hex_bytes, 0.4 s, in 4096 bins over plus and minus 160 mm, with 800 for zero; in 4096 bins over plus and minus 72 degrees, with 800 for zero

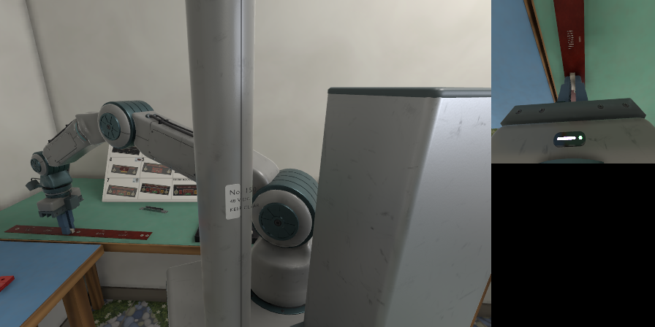R -559 430 654, 0 100 1, 7 -1 100, 8. Base. Camera 445, 0 30 95, 100 -1 0

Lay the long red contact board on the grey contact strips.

7D08026348017FF815FFF800800800
